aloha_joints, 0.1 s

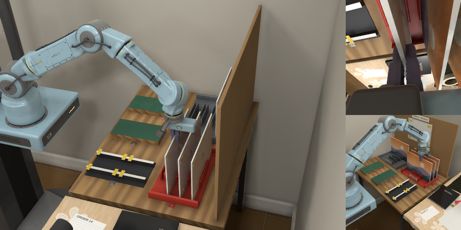R joints -8 55 -16 72 -1 65 -120, 697 -9 202, 0 0 -100, 100 1 0, 4. Torso joints 581. Base. Camera 1090 -1111 1181, -27 75 -60, 95 31 -4
[-0.132, 0.954, -0.284, 1.253, -0.026, 1.137, -2.087, 0.05, 0.581, 0.000, 0.000, 0.000]

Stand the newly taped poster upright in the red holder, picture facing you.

[-0.130, 0.963, -0.280, 1.254, -0.021, 1.123, -2.084, 0.00, 0.581, 0.000, 0.000, 0.000]
